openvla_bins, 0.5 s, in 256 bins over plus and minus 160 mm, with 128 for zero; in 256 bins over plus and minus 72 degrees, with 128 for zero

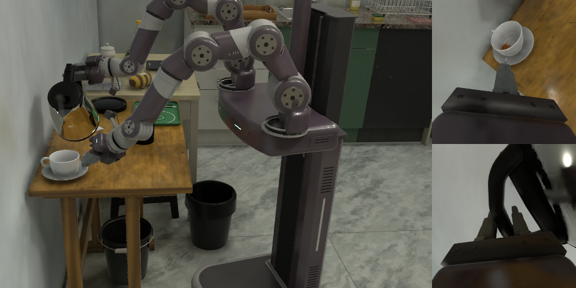R -493 -238 1694, -98 9 17, -5 73 -68, 34. L -382 49 1490, -76 41 50, 63 30 72, 0. Base. Camera 1512, 4 -91 -41

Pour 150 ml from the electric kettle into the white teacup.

128 128 127 130 127 127 0 128 128 128 128 128 128 0 128 128 128
